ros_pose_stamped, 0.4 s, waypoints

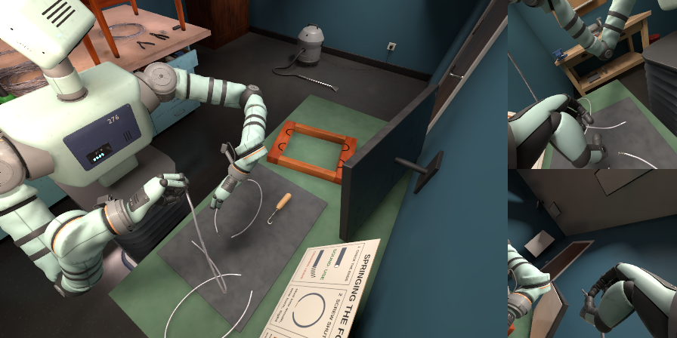R 442 -16 427, 32 77 -55, 26 49 83, 0, tips 16 32 90, 16 43 92, 6 38 53. L 397 98 200, -30 -5 -95, -17 99 0, 10, tips 14 -23 90, 14 -55 92, 6 -37 62. Base. Camera 720 -182 834, -37 54 -76, 82 58 1
right_pose: {position: {x: 0.4417, y: -0.0157, z: 0.4273}, orientation: {x: 0.194, y: 0.860, z: 0.465, w: 0.082}}
right_gripper: {position: 0.0000}
right_thumb: {thumb_x: 0.0156, thumb_y: 0.0321, thumb_z: 0.0902}
right_index: {index_x: 0.0159, index_y: 0.0427, index_z: 0.0922}
right_middle: {middle_x: 0.0056, middle_y: 0.0383, middle_z: 0.0526}
left_pose: {position: {x: 0.3968, y: 0.0982, z: 0.2003}, orientation: {x: 0.083, y: -0.984, z: 0.014, w: 0.154}}
left_gripper: {position: 0.0099}
left_thumb: {thumb_x: 0.0143, thumb_y: -0.0235, thumb_z: 0.0904}
left_index: {index_x: 0.0144, index_y: -0.0553, index_z: 0.0917}
left_middle: {middle_x: 0.0056, middle_y: -0.0365, middle_z: 0.0620}
base: {forward: 0.0000, left: 0.0000, turn_left: 0.000}

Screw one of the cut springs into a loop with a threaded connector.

right_pose: {position: {x: 0.4620, y: -0.0829, z: 0.3040}, orientation: {x: 0.345, y: 0.756, z: 0.512, w: 0.219}}
right_gripper: {position: 0.0002}
right_thumb: {thumb_x: 0.0165, thumb_y: 0.0432, thumb_z: 0.0842}
right_index: {index_x: 0.0189, index_y: 0.0308, index_z: 0.0833}
left_pose: {position: {x: 0.3836, y: 0.0437, z: 0.1400}, orientation: {x: 0.083, y: -0.984, z: 0.014, w: 0.155}}
left_gripper: {position: 0.0101}
left_thumb: {thumb_x: 0.0143, thumb_y: -0.0234, thumb_z: 0.0904}
left_index: {index_x: 0.0149, index_y: -0.0562, index_z: 0.0921}
left_middle: {middle_x: 0.0057, middle_y: -0.0366, middle_z: 0.0621}
base: {forward: 0.0000, left: 0.0001, turn_left: 0.000}
